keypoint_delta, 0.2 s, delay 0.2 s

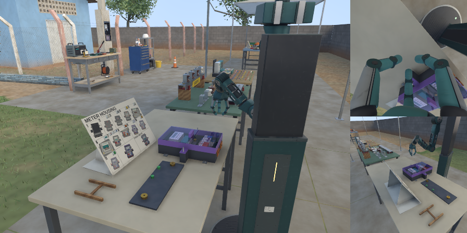R 279 488 1428, 2 100 7, -11 7 -99, 34, tips 0 -26 152, 22 12 153, -22 13 152. Base. Camera 646, 0 34 94, 100 0 0

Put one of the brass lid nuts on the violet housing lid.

R500500500501500505500501496t500500500i500500500m500499499 B391497533
